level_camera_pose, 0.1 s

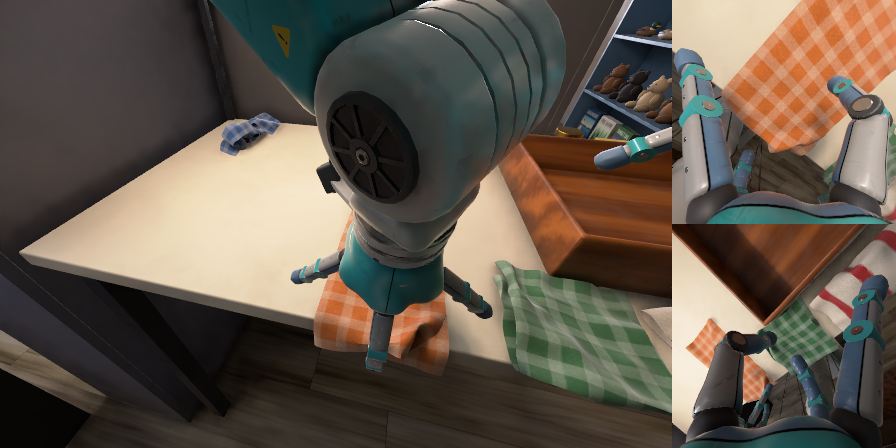R 310 109 172, 7 96 27, -25 28 -93, 26, tips 0 -20 123, 90 0 114, 0 20 123, -96 0 109. L 49 239 166, 6 96 26, 21 -27 94, 112, tips 0 63 123, 92 0 112, 0 -63 123, -96 0 109. Base. Head 14 40. Camera 281, 0 65 76, 100 0 0
R577527293507596527475528407026t500500500i500500500m500500500r500500500 L512560291506596526521473594112t500500500i500500500m500500500r500500500 B500500500 E500500

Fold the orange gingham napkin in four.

Ri503500497 L513560295505598521521478595113i503500497
